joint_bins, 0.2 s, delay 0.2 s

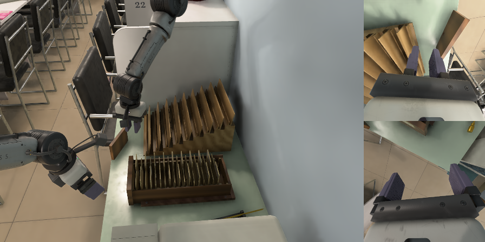R joints 57 17 -126 100 30 -38 30, 275 11 197, 2 39 -92, 100 -5 0, 94. L joints 0 54 -80 107 10 -54 20, 102 282 126, 0 0 -100, -85 -53 0, 25. Torso joints 682. Base. Camera 800 -163 780, -56 56 -61, 70 71 1

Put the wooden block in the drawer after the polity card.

128 128 128 128 128 128 128 255 122 123 127 122 119 131 131 67 128 128 128 128
